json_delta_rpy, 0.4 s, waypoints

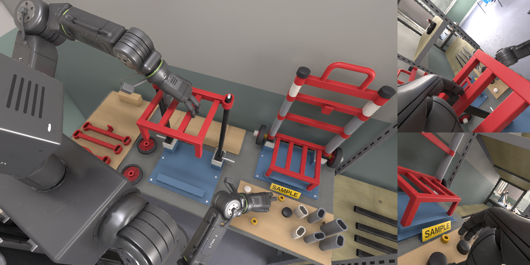R 402 -394 101, 40 -15 -90, 50 -79 35, 43, tips 13 11 105, 20 67 106, 6 67 105, -8 34 55, -18 33 50. L 378 -71 426, 13 2 -99, -19 98 -1, 69, tips 12 2 105, 20 -79 106, 5 -79 106, -9 -36 47, -18 -36 43. Base. Camera 71 -330 890, 47 31 -83, 54 -84 0

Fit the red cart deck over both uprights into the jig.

{"right": {"position": {"x": 0.0, "y": 0.2, "z": -0.1}, "rotation": {"roll": -0.1, "pitch": 0.0, "yaw": 0.0}, "grip": 0.54, "thumb": {"thumb_x": -0.1, "thumb_y": 0.1, "thumb_z": 0.0}, "index": {"index_x": 0.0, "index_y": 0.2, "index_z": 0.0}, "ring": {"ring_x": -0.1, "ring_y": 0.1, "ring_z": -0.8}, "little": {"little_x": 0.6, "little_y": 0.2, "little_z": -0.8}}, "left": {"position": {"x": -0.5, "y": 1.1, "z": -169.3}, "rotation": {"roll": 0.3, "pitch": 0.1, "yaw": 0.0}, "grip": 0.67, "thumb": {"thumb_x": 1.1, "thumb_y": -30.8, "thumb_z": -1.0}, "index": {"index_x": -1.1, "index_y": 17.4, "index_z": 0.5}, "middle": {"middle_x": 0.1, "middle_y": 14.7, "middle_z": -1.7}, "ring": {"ring_x": -0.1, "ring_y": -0.2, "ring_z": -0.1}, "little": {"little_x": 0.3, "little_y": 0.0, "little_z": -0.1}}, "base": {"forward": -0.2, "left": 0.2, "turn_left": 0.0}}
